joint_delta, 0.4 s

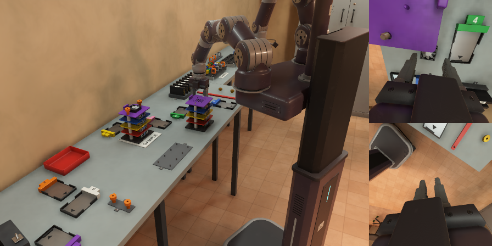R joints 18 20 34 102 0 24 -78, 391 -294 1067, 0 0 -100, 87 -50 0, 21. L joints -23 68 21 46 0 44 132, 539 -14 939, -1 0 -100, 95 32 0, 60. Torso joints 887. Base. Camera -554 1022 1604, 67 -57 -47, -66 -75 -4

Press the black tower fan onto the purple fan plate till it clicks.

R500500500499500500500500 L496535489475500501504500
